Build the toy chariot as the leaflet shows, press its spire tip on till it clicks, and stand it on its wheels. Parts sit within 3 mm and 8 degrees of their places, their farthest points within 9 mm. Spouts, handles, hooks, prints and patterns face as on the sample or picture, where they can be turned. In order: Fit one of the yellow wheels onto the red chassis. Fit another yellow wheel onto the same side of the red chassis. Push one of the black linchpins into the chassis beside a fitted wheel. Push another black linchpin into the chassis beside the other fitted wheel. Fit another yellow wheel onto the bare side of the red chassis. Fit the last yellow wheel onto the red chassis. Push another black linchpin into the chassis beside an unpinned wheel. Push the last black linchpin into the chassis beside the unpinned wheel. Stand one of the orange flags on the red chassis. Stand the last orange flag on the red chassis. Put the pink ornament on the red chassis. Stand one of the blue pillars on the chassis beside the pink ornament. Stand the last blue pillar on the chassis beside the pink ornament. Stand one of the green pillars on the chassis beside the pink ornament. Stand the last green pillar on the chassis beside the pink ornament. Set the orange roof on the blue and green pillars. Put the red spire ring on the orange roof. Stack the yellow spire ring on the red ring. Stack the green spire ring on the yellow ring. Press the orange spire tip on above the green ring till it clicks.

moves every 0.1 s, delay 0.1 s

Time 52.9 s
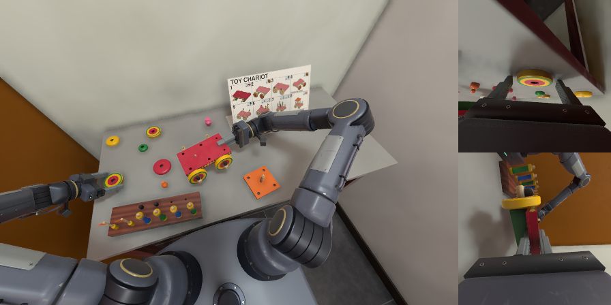C555 R488636352414510450490401497017e583584336 L380664329539571559417500555091e381559254

R497488486499493508500
R498490490499495506500
R499493493498497504500
R499496496498499503500
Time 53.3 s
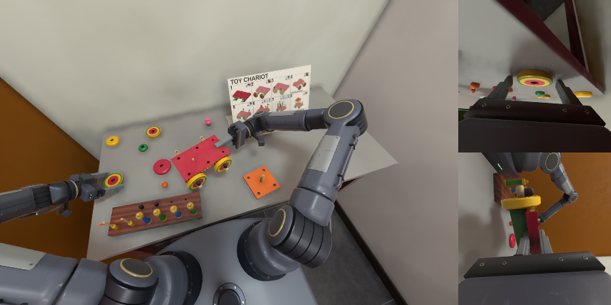C555 R487632346420502440500400497017e582586338 L380664329539571559417500555091e381559254

hold
hold
L501499499500500500470
hold
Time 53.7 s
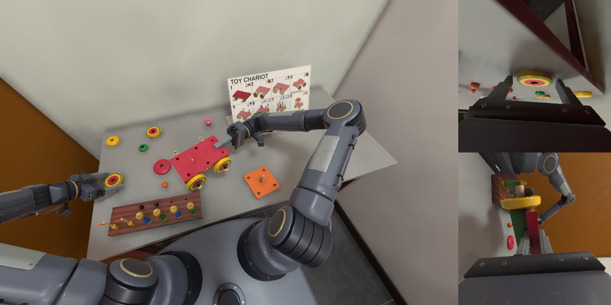C555 R486631345420500440502400497017e582587338 L380664329539571559417500555091e381559254

hold
hold
hold
hold
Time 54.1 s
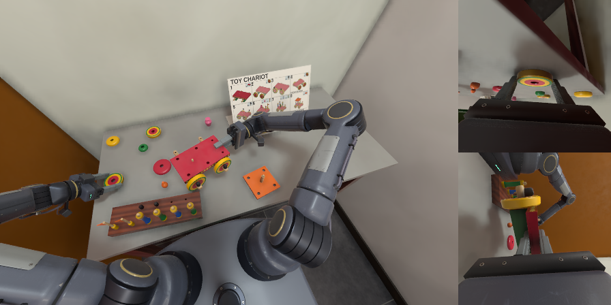C555 R486631345420500440502400497017e581587338 L380664329539571559417500555072e381559254

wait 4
L500500500
hold
hold
L502496500499500499500
L506491502498500498500
R501497499 L515484506494500495500
L525477510489500492500
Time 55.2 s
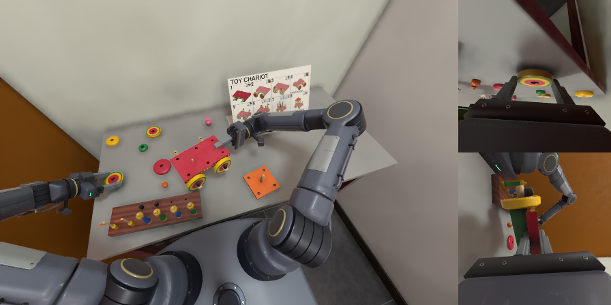C555 R486631345420500440502400497017e582587338 L382661330541571557417504555072e382558255

L536472515485501488500
L546468519481501484500
L549469521479501483500
L552471522479501483500
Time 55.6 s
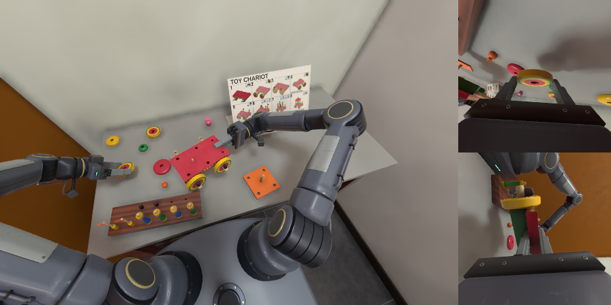C555 R486631345420500440502400497017e582587338 L398649337556574538421533552072e390552262

L553475522479501482500
L554477523479501482500
L555480525479501482500
L558483526478501482500e513521542
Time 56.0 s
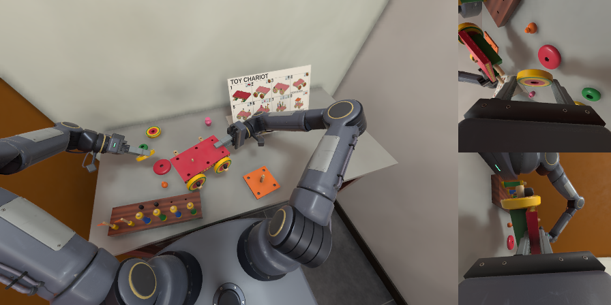C555 R486631345420500440502400497017e582587338 L421639347574565514435566537072e396554275

L557488526478500482500e513526543
L555492525479500482500e513531542
L556496526479500482500
L554499525480500483500
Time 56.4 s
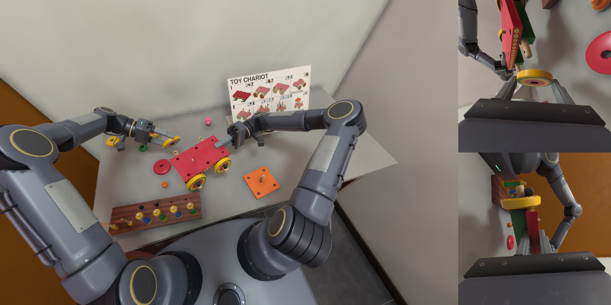C555 R486631345420500440502400497017e582586337 L446635359589545495456589512072e401565293

L549501519483500485500
L538502511487500489500
L526501504492500493500
L515500500496500496500
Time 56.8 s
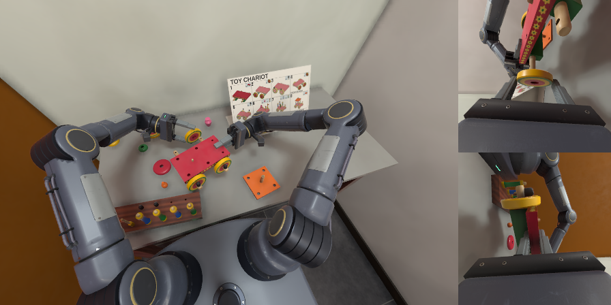C556 R486631345420500440502400497017e581586337 L464635366596526486473596491072e407579306

L506499498
L502499498500500499500
hold
hold
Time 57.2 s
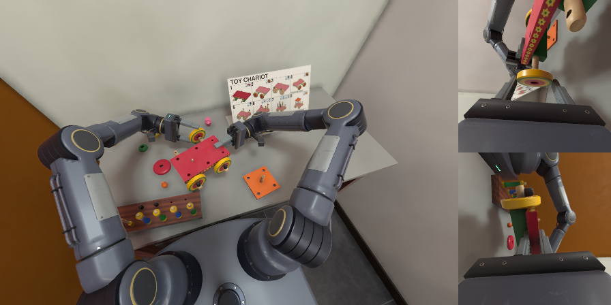C555 R486631345420500440502400497017e581586337 L468635366596521485477596487072e409581308

hold
hold
hold
L499500498
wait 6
L501498498
L503498497499499500500
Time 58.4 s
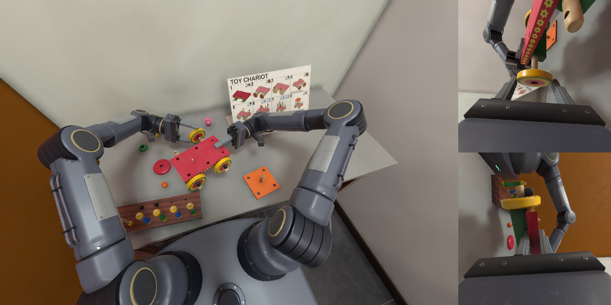C556 R486631345420500440502400497017e581586337 L468635366597521485477596487072e408581308

L504498496
L504498495
L503498495
L503499495
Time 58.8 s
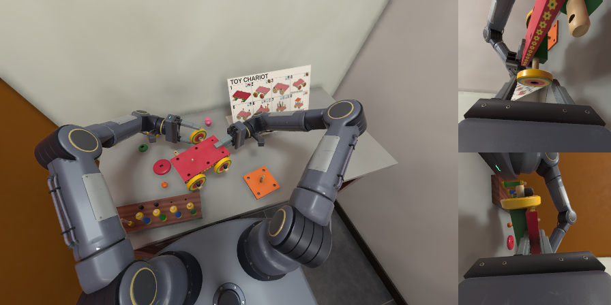C555 R486631345420500440502400497017e581586337 L469635365597521486477596486072e408580307

L503500494
L503499494
L503499495
L503499495
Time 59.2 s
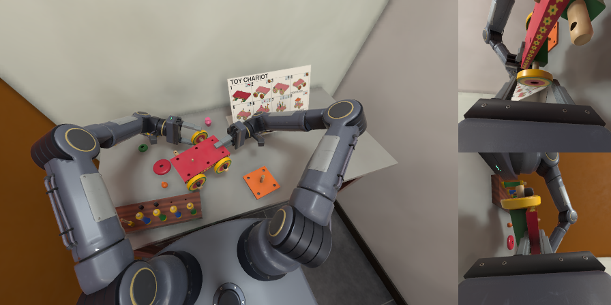C556 R486631345420500440502400497017e581586337 L470635363597521486477596486072e408578306

L503499495
L503499495
L503499495
L503499494
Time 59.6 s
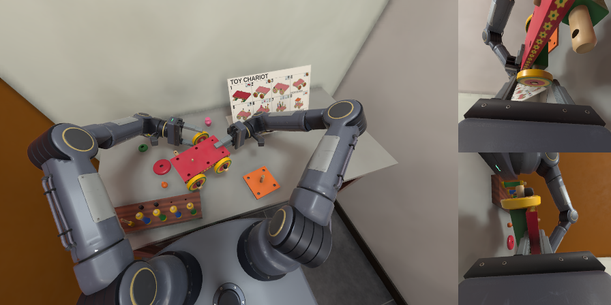C555 R486631345420500440502400497017e581586337 L472635361597521486477596486072e408577306

L503499494
L503499495
L503500495
L503500494
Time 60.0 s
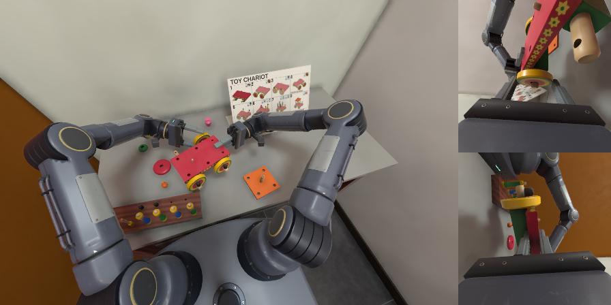C555 R486631345420500440502400497017e581587337 L473635360597521486477596486072e408576305

L503499495
L503499495
L502499495
L501499496
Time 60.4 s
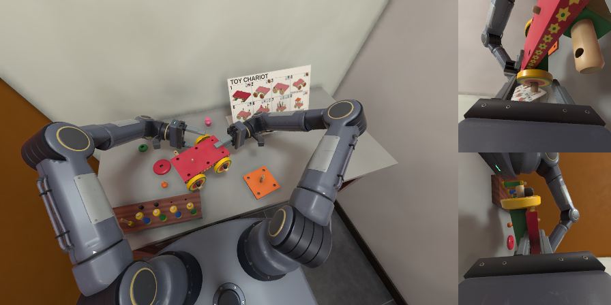C555 R486631345420500440502400497017e581587337 L475635358597521486477596486072e408575305

L500499498
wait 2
L500499499500500500513
L499499499
hold
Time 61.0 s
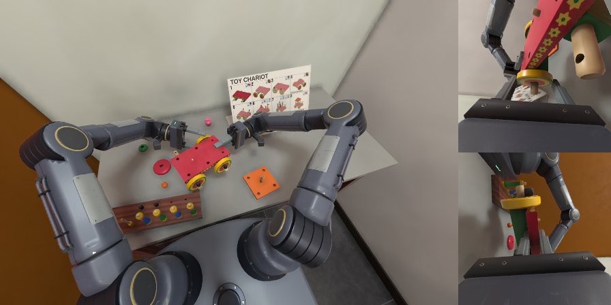C555 R486631345420500440502400497017e581586337 L475635357597521486477596486072e408574304

hold
hold
hold
hold
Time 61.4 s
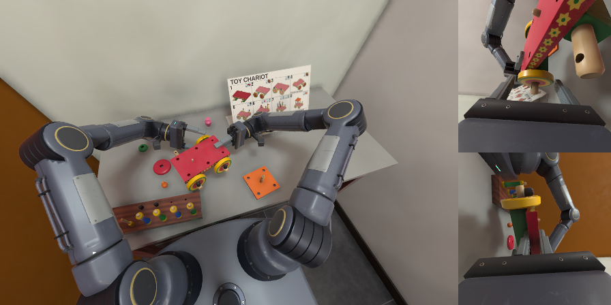C555 R486631345420500440502400497017e581586337 L475635357597521486477596486085e408574304

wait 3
L499499499
L495498500501500500500
L489499502502500502505
L480502506504499506500
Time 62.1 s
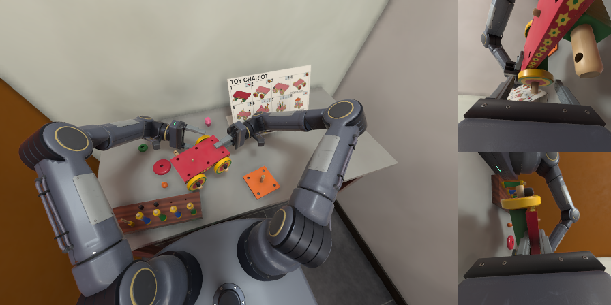C555 R486631345420500440502400497017e581586337 L474635357597521486477596487085e408574304

L471505511508499511500
L462509517512499516500
L456512522515499521500
L453515525517499524500
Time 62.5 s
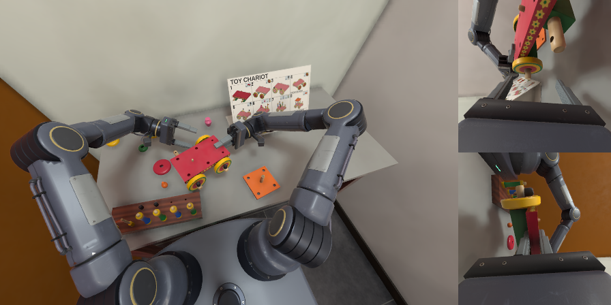C555 R486631345420500440502400497017e581586337 L462638363592538490462592497090e407572302

L451516527518499526500
L450516528519498527500
L450515529519498527500e509491499
L450514528519498526500e509493500
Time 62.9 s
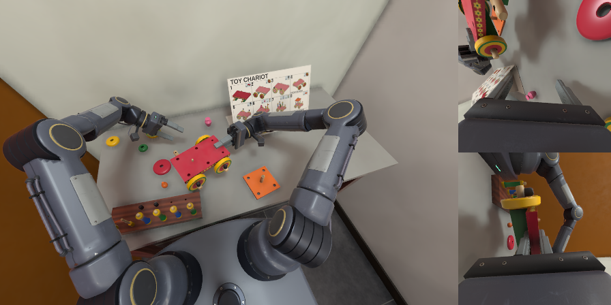C556 R486631345420500440502400497017e581586337 L441644375572569506431570518090e409569301

L449513528519498526500
L449513528519498526500
L451513527518498526500
L458513523515498522500
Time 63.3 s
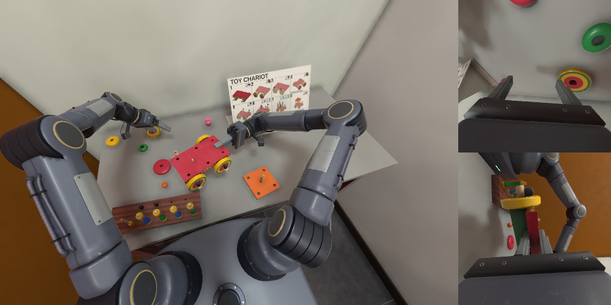C555 R486631345420500440502400497017e581586337 L420650387541586530411533530090e412566301

L468512518512499517500
L479511511508499511500
L489508505505499506500
L496504501
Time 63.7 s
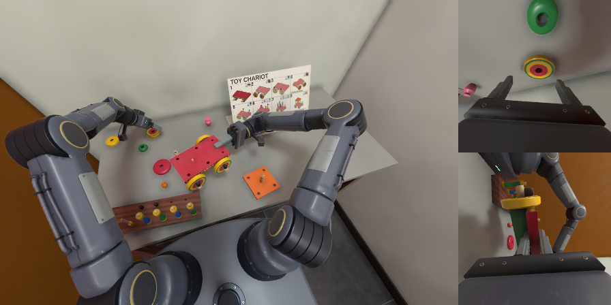C556 R486631345420500440502400497017e582586337 L405655396518587546405503532090e412567302

hold
L500500499
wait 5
L501499499
hold
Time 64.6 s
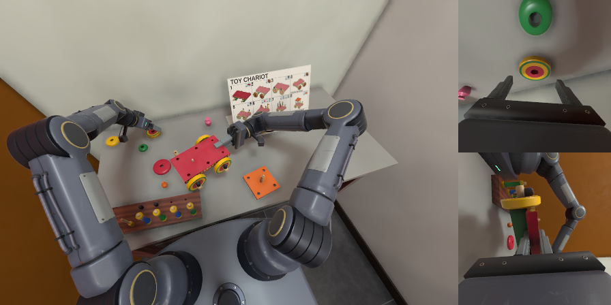C555 R486631345420500440502400497017e581586337 L404657396516587547405500532090e412568302

hold
L500500499
L500501499
L501504499
